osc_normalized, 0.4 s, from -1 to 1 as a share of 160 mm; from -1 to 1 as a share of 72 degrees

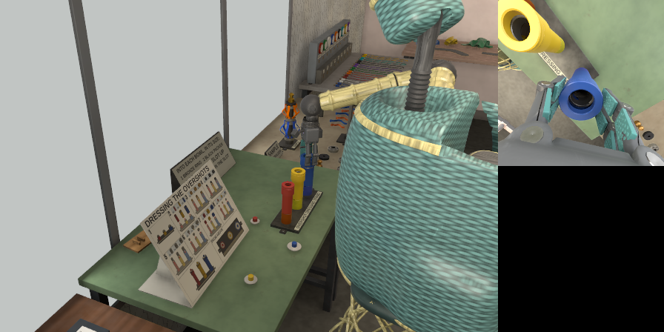R 579 -501 180, -1 0 -100, 73 -69 -1, 62. Base. Camera -238 1031 1064, 52 -71 -47, -81 -59 0

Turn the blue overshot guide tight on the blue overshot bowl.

[0.002, 0.006, 0.000, -0.003, -0.004, -0.600, 0.07, 0.000, 0.000, 0.000]
